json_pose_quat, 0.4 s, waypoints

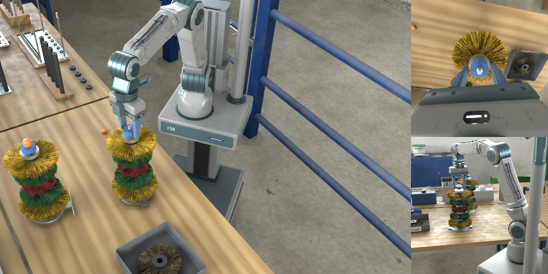R 564 -51 1094, -1 1 -100, 41 91 0, 53. Base. Camera 1478 436 1944, -73 -20 -65, -30 95 5
{"arm": {"position": [0.564, -0.051, 1.094], "rotation": [0.004, -0.210, -0.978, -0.002], "gripper": 0.053}, "base": [0.000, 0.000, 0.000]}

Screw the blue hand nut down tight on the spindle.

{"arm": {"position": [0.564, -0.051, 1.093], "rotation": [0.003, 0.266, -0.964, -0.006]}}
